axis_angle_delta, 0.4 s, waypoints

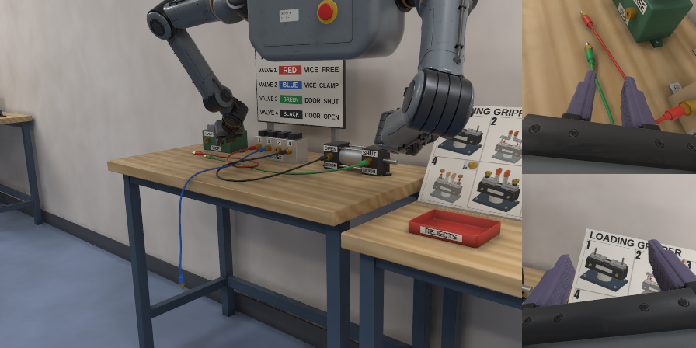R 292 -147 1066, 99 2 17, -4 -93 36, 94. L 339 648 932, 46 70 -55, 84 -55 0, 34. Base. Camera -1043 -644 1230, 76 62 -22, 62 -78 -4

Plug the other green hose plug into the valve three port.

right position: 0.0 0.0 0.0
left position: -0.7 3.5 -1.2; rotation: 0.02 -0.04 1.00 9.9
